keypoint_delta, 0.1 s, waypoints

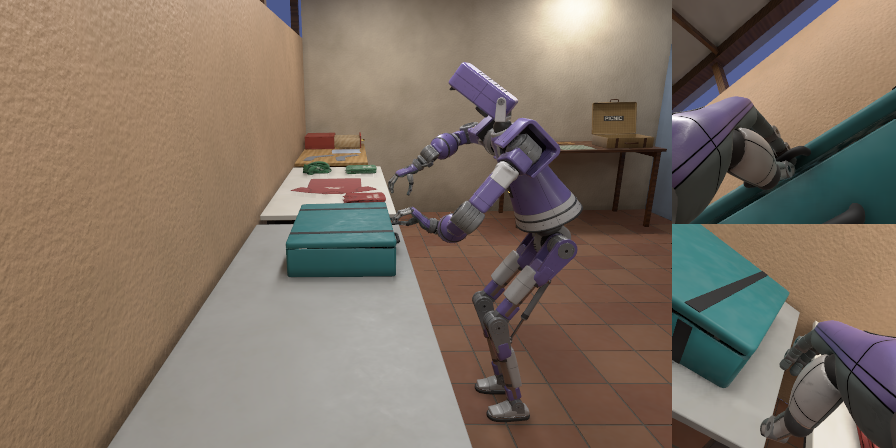R 297 505 2270, -17 98 1, -98 -17 3, 62, tips 15 8 124, 21 85 125, 4 86 125, -13 87 121. L 235 560 1945, -95 31 2, 31 95 0, 0, tips 15 -44 123, 21 -53 126, 5 -51 124, -13 -53 123. Base. Camera 683, -1 28 96, 100 2 0

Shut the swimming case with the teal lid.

R501500500504501501495499502t500501500i500500500m500500500 L501503500503504500502504500t502487494i498515494m500502499r500504498 B500500500
